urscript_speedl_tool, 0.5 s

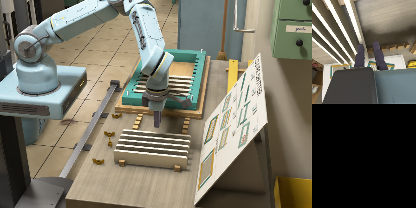R 6 696 1175, 0 100 0, 17 0 99, 20. Base. Camera 773, 0 47 88, 100 0 0

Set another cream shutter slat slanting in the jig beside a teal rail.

speedl(in_tool([0.001, -0.030, 0.022, 0.00, 0.00, 0.00]), a=5)
rq_move(185)
set_base([0.000, 0.000, 0.000])
